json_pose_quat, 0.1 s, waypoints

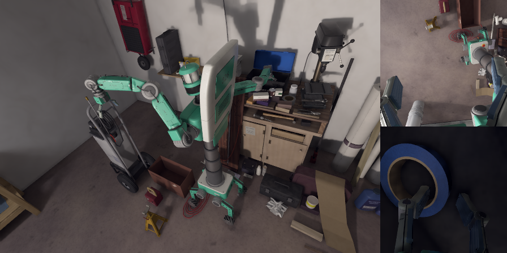R -250 -956 180, -20 -18 -96, 72 64 -27, 43. L 480 399 671, 0 0 -100, 0 -100 0, 116. Base. Camera -579 923 1332, 47 -58 -66, -85 -50 -16
{"right": {"position": [-0.250, -0.956, 0.180], "rotation": [0.057, -0.405, -0.904, 0.124], "gripper": 0.043}, "left": {"position": [0.480, 0.399, 0.671], "rotation": [0.000, 1.000, 0.000, -0.001], "gripper": 0.116}, "base": [0.000, 0.000, 0.000]}

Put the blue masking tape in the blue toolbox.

{"right": {"position": [-0.252, -0.957, 0.169], "rotation": [0.057, -0.404, -0.904, 0.125]}, "left": {"position": [0.481, 0.400, 0.671], "rotation": [0.001, 1.000, 0.000, -0.001]}}
